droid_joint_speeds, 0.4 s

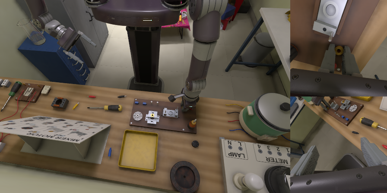R joints 46 7 72 90 -124 -61 -141, 303 -207 246, 25 79 -57, 76 -52 -39, 94. L joints 17 56 42 67 2 15 81, 432 299 34, 0 -1 -100, -99 -17 0, 19. Torso joints 855. Base. Camera 789 165 738, -49 -10 -87, -14 99 -4

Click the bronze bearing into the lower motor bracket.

[0.00, 0.00, 0.00, 0.00, 0.00, 0.00, 0.00, 0.00, -0.06, -0.45, 0.04, 0.33, -0.01, 0.07, 0.01, 1.00, 0.000, 0.000, 0.000, 0.000]
